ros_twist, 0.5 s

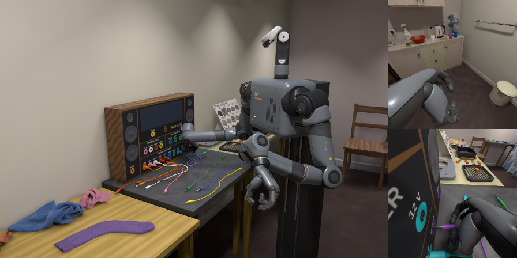R 252 -694 39, 31 -38 -87, -94 -23 -23, 1, tips 16 33 107, 25 55 109, 6 45 63, -14 43 56. L 427 406 210, 53 11 -84, 39 -91 13, 10, tips 18 -28 107, 26 -64 109, 6 -44 75, -13 -40 67. Base. Camera 942 1170 702, -36 -90 -25, -93 37 -1

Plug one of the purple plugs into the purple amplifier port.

right_twist: {linear: {x: 0.012, y: -0.013, z: 0.001}, angular: {x: -0.14, y: -0.11, z: -0.09}}
right_gripper: {position: 0.000}
right_thumb: {thumb_x: 0.001, thumb_y: 0.006, thumb_z: -0.001}
right_index: {index_x: -0.002, index_y: -0.005, index_z: -0.002}
right_middle: {middle_x: 0.000, middle_y: 0.000, middle_z: 0.000}
right_ring: {ring_x: 0.000, ring_y: 0.000, ring_z: 0.000}
left_twist: {linear: {x: 0.000, y: 0.000, z: 0.000}, angular: {x: 0.00, y: 0.00, z: 0.00}}
left_gripper: {position: 0.010}
left_thumb: {thumb_x: 0.000, thumb_y: 0.000, thumb_z: 0.000}
left_index: {index_x: 0.000, index_y: 0.000, index_z: 0.000}
left_middle: {middle_x: 0.000, middle_y: 0.000, middle_z: 0.000}
left_ring: {ring_x: 0.000, ring_y: 0.000, ring_z: 0.000}
cmd_vel: {linear: {x: 0.000, y: 0.000}, angular: {z: 0.000}}
